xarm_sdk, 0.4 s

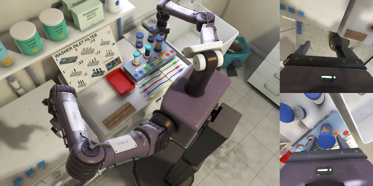R 520 -510 149, 0 0 -100, -70 -71 0, 70. L 438 366 326, 0 0 -100, 0 -100 0, 110. Base. Camera -34 510 1320, 28 -43 -86, -79 -61 5
right.set_servo_cartesian([520.4, -510.1, 148.9, -180.0, -0.1, -44.7])
right.set_gripper_position(539)
left.set_servo_cartesian([438.3, 366.3, 326.2, -179.9, 0.1, 0.0])
left.set_gripper_position(850)
base.move(0.0, 0.0, 0.0)

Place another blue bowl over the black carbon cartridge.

right.set_servo_cartesian([551.7, -511.1, 206.3, -180.2, -6.8, -37.5])
left.set_servo_cartesian([437.4, 366.6, 326.4, -180.0, 0.2, 0.0])
base.move(-0.1, 0.0, 0.0)
